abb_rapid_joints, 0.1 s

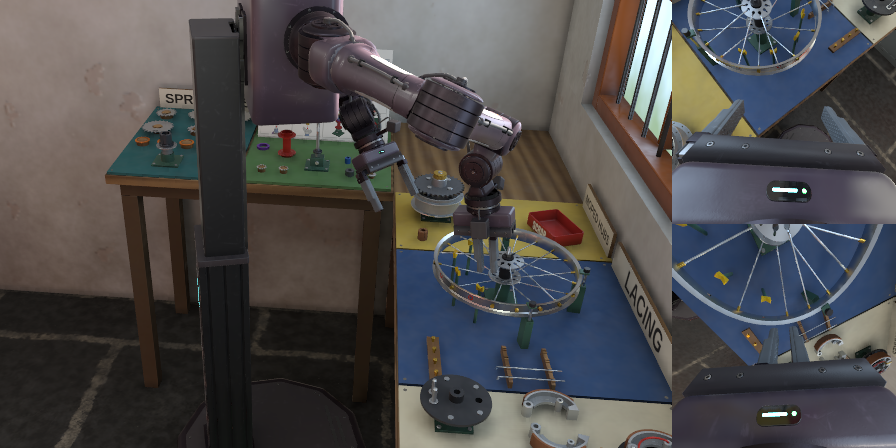R joints 90 70 -117 118 -68 -25 83, 387 -338 168, 14 -17 -98, 79 -57 21, 15. L joints 23 45 -80 131 -14 -51 47, 283 -49 176, 34 -56 -76, -86 -52 0, 110. Torso joints 919. Base. Camera -196 -1453 952, 21 84 -50, 98 -22 4
T_ROB_R: MoveAbsJ [90.3,69.8,-116.7,118.3,-68.1,-24.9,82.8], vmax, fine, tool0;
T_ROB_R: g_MoveTo 15.3;
T_ROB_L: MoveAbsJ [23.4,44.9,-80.1,130.7,-14.3,-51.2,47.2], vmax, fine, tool0;
T_ROB_L: g_MoveTo 110.0;
Set_torso [919.1];
Set_base [0.0,0.0,0.0];

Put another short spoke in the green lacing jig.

T_ROB_R: MoveAbsJ [87.8,76.7,-116.5,119.3,-62.1,-31.4,90.7], vmax, fine, tool0;
T_ROB_L: MoveAbsJ [23.4,44.9,-80.1,130.7,-14.1,-51.1,47.2], vmax, fine, tool0;
Set_base [0.1,0.0,0.0];
